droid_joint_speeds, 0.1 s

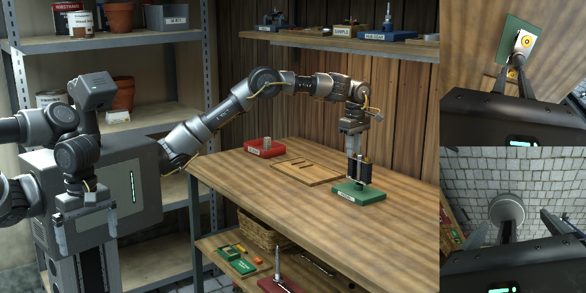R joints 138 29 -94 131 -74 44 -162, 351 -163 155, 0 0 -100, 0 -100 0, 110. L joints -33 140 -39 54 -18 75 -75, 404 777 152, 0 0 -100, -6 -100 0, 24. Torso joints 563. Base. Camera 1298 -552 679, -73 61 -30, 65 76 -4

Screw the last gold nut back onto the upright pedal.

[0.02, -0.01, 0.00, -0.04, -0.02, 0.03, -0.03, 0.00, -0.28, -0.06, 0.38, -0.44, -1.18, 0.18, 1.17, 0.78, -0.013, 0.000, 0.000, 0.00]
